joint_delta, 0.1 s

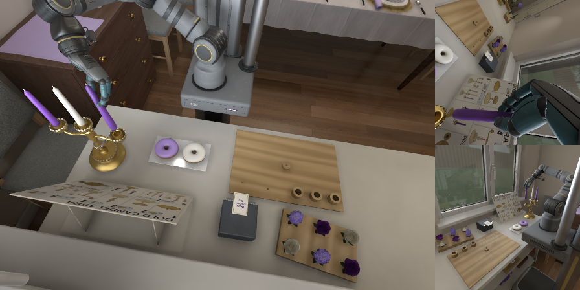R joints 106 57 101 87 -23 73 -90, 425 -235 1150, 39 -16 -91, 39 92 1, 9, tips 13 27 104, 18 47 105, 4 49 105. Torso joints 577. Base. Camera 775 108 1597, -52 -3 -86, -15 99 5

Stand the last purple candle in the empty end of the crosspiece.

R550520488558485462488491t501510497i500493497m499496498 B500500500
